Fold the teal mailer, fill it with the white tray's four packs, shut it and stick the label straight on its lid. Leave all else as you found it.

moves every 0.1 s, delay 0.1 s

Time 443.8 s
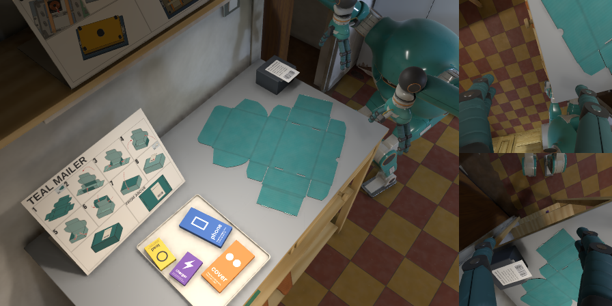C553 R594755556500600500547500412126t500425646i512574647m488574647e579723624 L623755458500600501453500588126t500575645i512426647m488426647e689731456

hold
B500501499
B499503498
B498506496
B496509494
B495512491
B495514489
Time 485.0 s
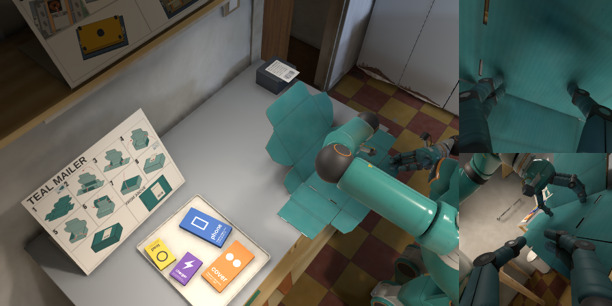C553 R636780442406502466475563574027t500477645i512521647m488522647e763765464 L588788453485599508466502406101t500561645i512442646m488442647e559702392

R505508479496507502500t500505500i500494500m500494500e508514443 L499511498t500497501
R506508479496506502500t500502501i500496500m500496500e506510440
R505508479495507502500t500500502i500498501m500498501e502506437
R503510479496507502500t500503501i500496500m500496500e497503434 Lt500496501i500500501
R502516480496506502500e490501433
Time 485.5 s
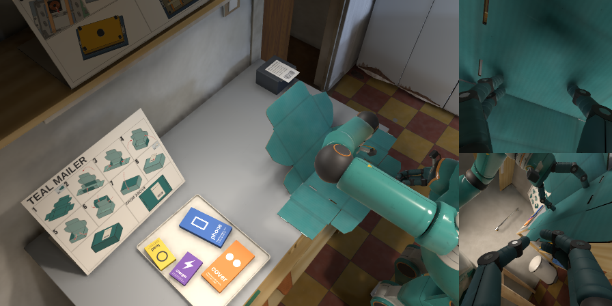C553 R638785431402496480482568571015t500483645i512515646m488515646e767772431 L588788453485599507466502406102t500561645i512442646m488442647e559702392

R496532487497504502500t500505500i500496500m500496500e477508442
R487542496499502501500t500504498i500497499m500497499e466516460 Lt500496501
R477533505t500510496i500493498m500493498e465521483 Lt500495502
R470516511t500502500i500499500m500499500 Li500501501
R468506514t500505499i500497499m500497499
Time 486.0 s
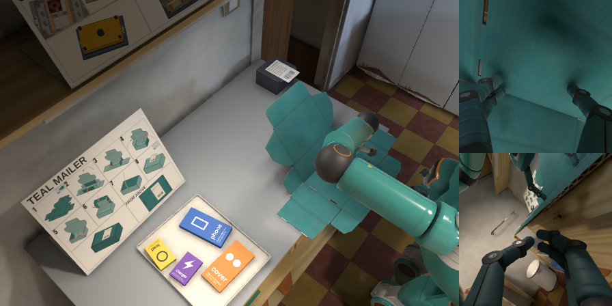C553 R632800428401492485484570570000t500492643i512508645m488509645e754778405 L588788453485599507466502406102t500561645i512441646m488442647e559702392

R469501514t500495502i500503501m500503501
R481500509t500497501m500502501
R494500503t500496502 Lt500494501
R499500501
Li500501501
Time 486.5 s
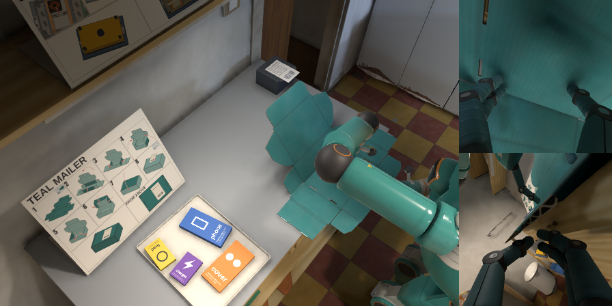C553 R622801432401493485484570570005t500488645i512510646m488510646e745785412 L588788453485599507466502406101t500560645i512442646m488442647e559702392

R500498501 Lt500494502
R502488499500497497500 Lt500493502
R503477497501494493500
R502475499502492491500 Li500502501
R500476501502491490500e510496557
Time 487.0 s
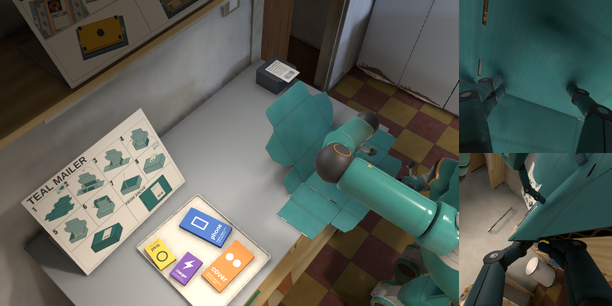C553 R623795431402501479485570570004t500489645i512510646m488511646e750784421 L588788453485599507466501406101t500560646i512441647m488442647e559702392

R497476503502491489500e497501537 Lt500493501
R494478505503491487500e486507522 Li500502501
R491480508505492485500e474512519
R487479511506492485500i500496500
R483480515505493486500 Lt500493501
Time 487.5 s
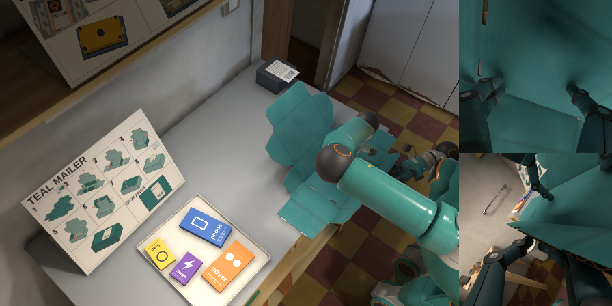C553 R621785432411527464491568573007t500488646i512515647m488511646e747786441 L588788453485599507466501406101t500560646i512441647m488442647e559702392

R479482518505493489500i500493499 Li500503501
R476487520505492491500 Lt500493501
R475495522504493491500 Li500504500
R480499518503495494500
Ri500504501 Li500505500
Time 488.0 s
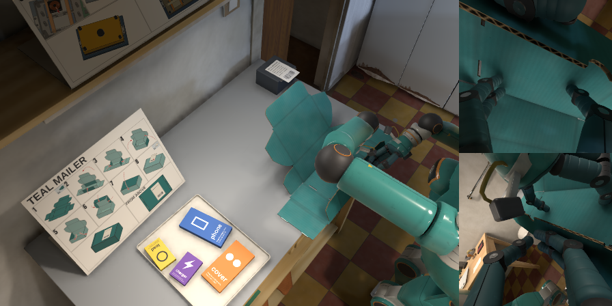C553 R611778441423546456494563578002t500488646i512505645m488511646e723788464 L588788453485599507466501406101t500559645i512440646m488442647e559702392

R506505495499501502500i500505501 Li500505501
R521508482496506507500i500506502
R527512476494508511500i500507502e554506441
R524517479493508513500i500507502 Li500506502
R515515487495506510500
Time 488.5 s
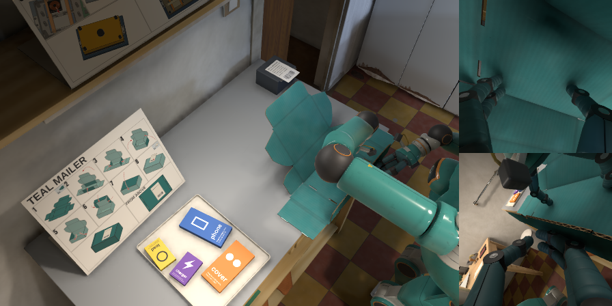C553 R619782435415534461492566575005t500488646i512510647m488511646e734789453 L588788453485599507466501406101t500559645i512440646m488442647e559702392

R506507496498503504500i500501500
Ri500499500
R499501500i500498499 Li500507502
Li500507501
R502501503
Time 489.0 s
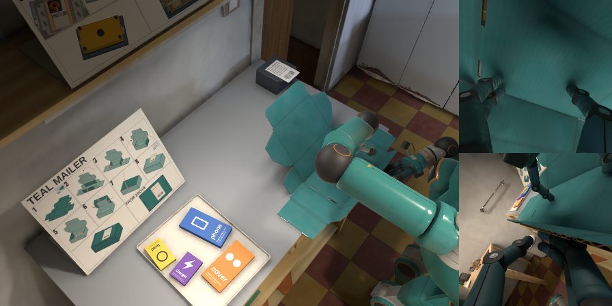C553 R621784433411528463491568573006t500488646i512511647m488511646e744787443 L588788453485599507466502406101t500559645i512441647m488442647e559702392

R508501512501501498500
R515501520501501496500 Lt500492502i500508501
R517502523501500496500
R517502523502500496500
R517501523502501496500
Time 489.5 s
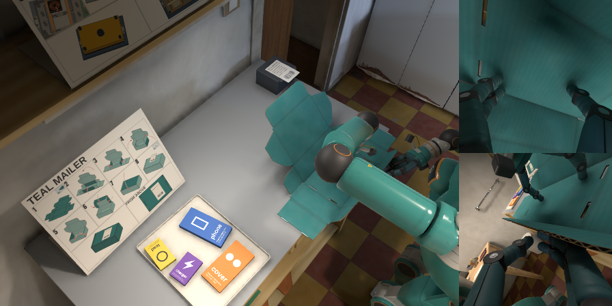C553 R628785441413533464495567574005t500488646i512511646m488511646e750783448 L588788453485599507466501406101t500560645i512441646m488442647e559702392

R517501522501501496500
R517502522501501496500 Li500508502
R515501523502500496500
R510500525502499497500 Li500509502
R502498526501497498500
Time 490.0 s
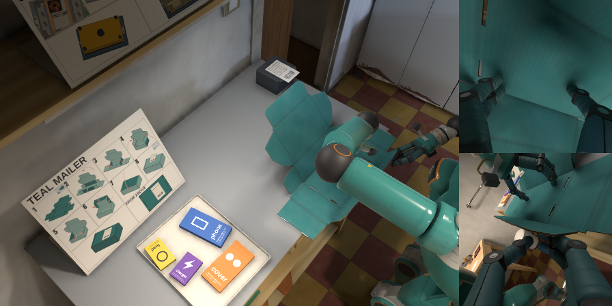C553 R637785453415541466500564576005t500488646i512511646m488511646e758774456 L588788453485599507466501406101t500560646i512441647m488442647e559702392

R492496525500493499500 Li500509501
R483494523500490499500
R477493519500488499500 Lt500491501
R474493513500487500500i500501501 Li500509501
R472494506500487500500
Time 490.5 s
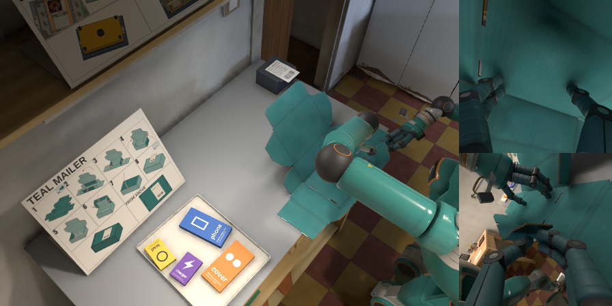C553 R630783465423542453489564576005t500488646i512510646m488511646e749771474 L588788453485599507466501406101t500560645i512441646m488442647e559702392

R471495499500487500500
R472496493500488500500 Li500510502
R474498487500491500500e465507510 Lt500490502
R479500482500496500500e475508502
R484501481500499500500e484506499
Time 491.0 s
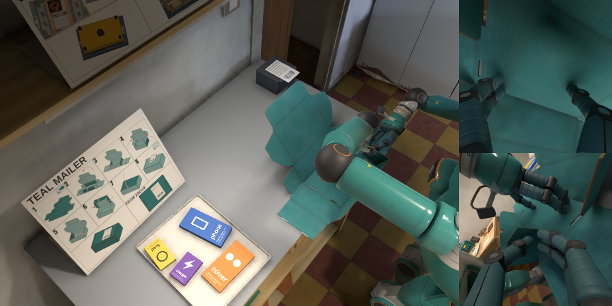C553 R616781461434542437473564572005t500489646i512511647m488511646e727773485 L588788453485599507466502406101t500560645i512441646m488442647e559702392

R491501489e492503499
R502500502e503500499 Li500511501
R520497520500502500500e521493500
R534493531500506500500e538487497
R541487528500512500500e550485490
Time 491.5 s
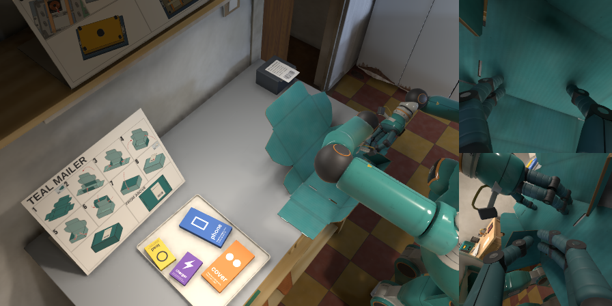C553 R619780463433542439474564573005t500488646i512511647m488511646e727774485 L588788453485599507466501406100t500560646i512442646m488442647e559702392

R538484519500514500500
R522490509 Lt500489501
R505497503500502500500
Li500510502
Li500510502
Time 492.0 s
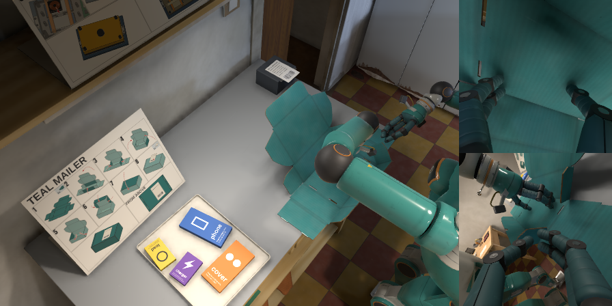C553 R632774470425542450485564576005t500488646i512511647m488511646e745768481 L588788453485599507466501406100t500559645i512442646m488442647e559702392

hold
Rt500498500i500501500m500502501 L500511498
R494496501502503496500t500497500i500502500 L502495496
R486489501504506492500t500499500i500501500m500501500 L505473494
R483484501506507490500t500496500i500504500m500504500 L506452494t500501500i500501500
R483484500507508489500t500499500i500501500m500501500 L506446492501498499500t500508500i500493499e501465487
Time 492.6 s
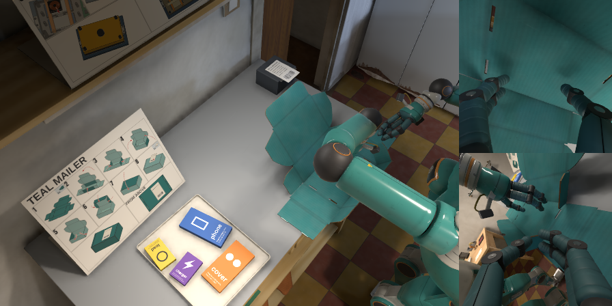C553 R628771470426550456494561579009t500486646i512512647m488512647e743765485 L589780451485599508466502406086t500550646i512451648m488442647e558699390

R483486499507508489500t500494500i500506500m500506500 L500458488501492494500t500510499i500490499m500498500
R482487498506508489500t500499500i500501500m500501500 L492474484501485487500t500505499i500494499m500500499
R480490496506508489500t500493500i500507500m500507500 L486488481501481482500t500505499i500494499m500497499
R480491494507508489500t500499500i500501500m500501500 L483496482501480481500t500501500i500499500m500500499
R481494491506508489500t500493500i500508500m500508500 L483500482501480481500t500504500i500495500m500496500
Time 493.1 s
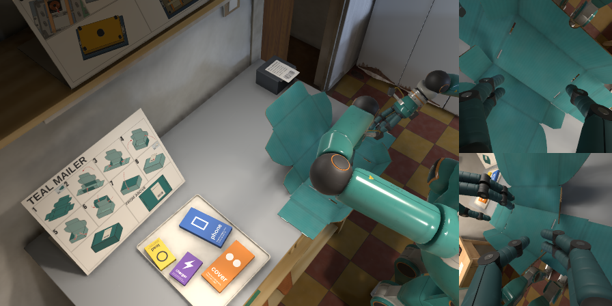C553 R618765469433570475518549586020t500481646i512518647m488517647e725755500 L587763443504600509490510401101t500560646i512441647m488441646e553689375

R481497489506508489500t500499500i500501500m500501500 L484501482501480482500t500501500i500499500m500500501
R480498488507508489500t500493500i500508500m500508500 L484501482501480482500t500504500i500496500m500496501
R480498487507508489500t500499500i500501500m500501500 L484501481502480481500t500501500i500499500m500499500e492510458
R480499486506508489500t500492500i500508500m500508500 L484501481502479481500t500504500i500496500m500496500
R480500486506508489500t500499500i500501500m500501500 L484501481501480482500t500501500i500499500m500499500
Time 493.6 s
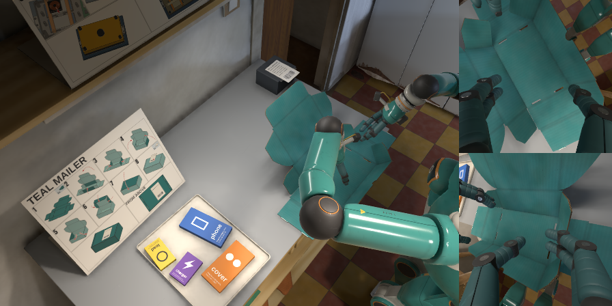C553 R607763464446584494540531586031t500475646i512524647m488523647e695749506 L579763433533592520532509406109t500563646i512438647m488438647e545696352

R481502486507508488500t500492500i500508500m500508500e445483491 L484502481501480482500t500504500i500496500m500496500
R481503486507508489500t500500499i500501500m500501500e450477491 L484501481502480482500t500501500i500499500m500499500
R482504485506508489500t500492500i500509500m500509500e454474489 L485501481502480482500t500504500i500496500m500496500
R483507484506508489500t500499500i500501500m500501500e457474486 L485502482501480482500t500501500i500499500m500499500
R484512484507507489500t500491500i500508499m500509499e461474484 L484503484501480482500t500504500i500496500m500496500
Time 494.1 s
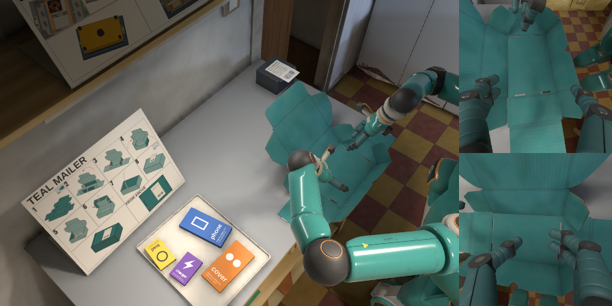C553 R597764456466593513557510581045t500468646i512531647m488531647e666738501 L571763423551577539566494425117t500568646i512433647m488433647e546701330

R484519484507507489500t500499500i500501500m500501500e464476481 L483504485502479481500t500501500i500499500m500499500
R488531489504506493500t500494500i500506500m500506500e477483487 L482505489502479482500t500504500i500496500m500497500
R494545495502503497500i500504500e492500494 L481507492502480482500t500501500i500499500m500499500
R499545499e501514497 L481509495502480482500t500503500i500497500m500497500
R500533500 L480509497502480482500t500501500i500499500m500499500
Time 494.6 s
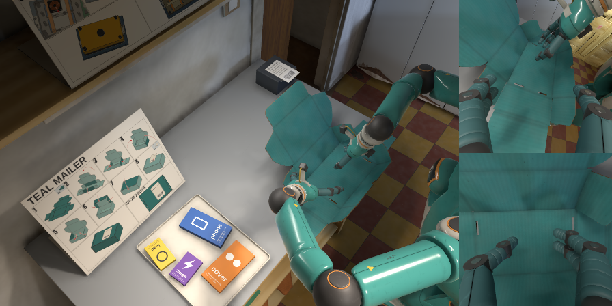C553 R592781451481595524565494575058t500462646i512537647m488537647e651729494 L561765417554556563584469455125t500571645i512429647m488430647e550705315

R500524500 L479509497502480482500t500503500i500497500m500497500
R500521500 L480510497501480482500
R500514500 L485506499501485487500t500502500m500498500
L493504500
hold
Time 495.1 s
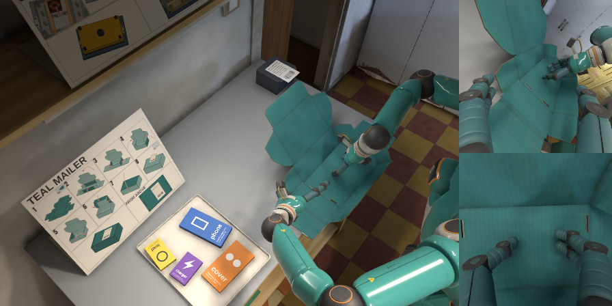C553 R591789450479595524565495576059t500463645i512538647m488540646e652734493 L551768416544540580582446482126t500575645i512426647m488426646e552711309

Rt500497501
Rt500496501m500497501
hold
Rm500496502
Rt500495502 L499499502
Rm500496502
Rm500496502
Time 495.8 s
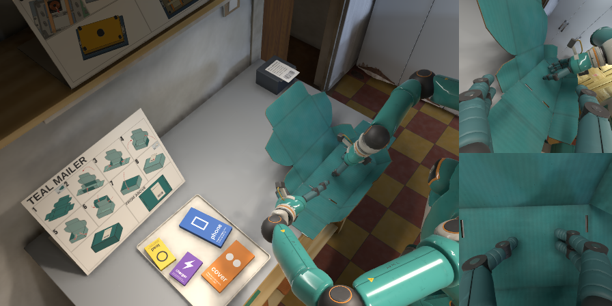C553 R591789451480595524565495576059t500462645i512538647m488539646e652734493 L551768417544540580582446482126t500575645i512426647m488426646e552711309

Rt500495501
Rt500494501
Rm500495502 L497503505500499499500
L494512519499498496500
Rt500494501 L494519529499498495500e489518527
L501517529499499496500
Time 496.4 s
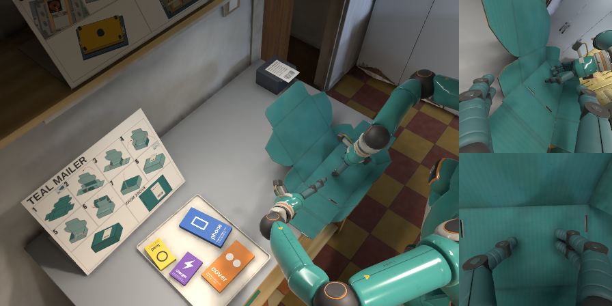C553 R591788451480595524565495576059t500462646i512538647m488539647e652734493 L550771422545539581580443483126t500575645i512426647m488426646e550714312

Rt500494501 L508510524
L513505519
Rt500493501m500496501 L514501513500501501500
L512496498500507505500
L510492485501512508500
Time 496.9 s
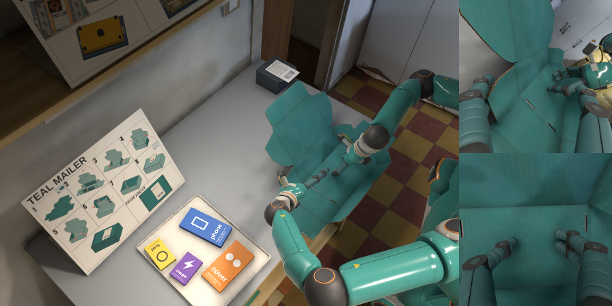C553 R591788451480595524565494576059t500462646i512538647m488538647e652734493 L556775432546539580579442482126t500575645i512426647m488425646e547719322

L510491482501514510500
Rm500496501 L512492484501514510500
L515492488501513510500m500502501
L518493492502512510500
L523493498503509509500m500501500
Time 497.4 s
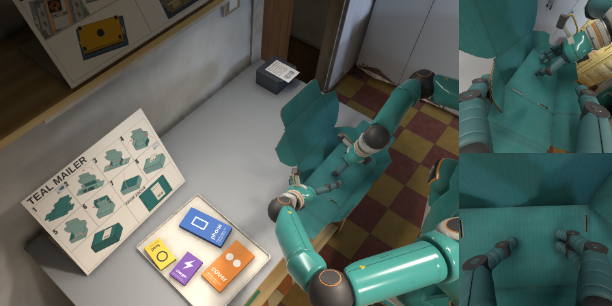C553 R591788451480595524565495576060t500461646i512538647m488538647e652734493 L564771423556547568582458461126t500575645i512424646m488426647e548713318

L525495506503505507500i500503501e499491503
L523498513502503504500i500504501m500499500
Rt500492501 L519500519502502502500i500505502
L514504524i500506502
L509508526i500505502
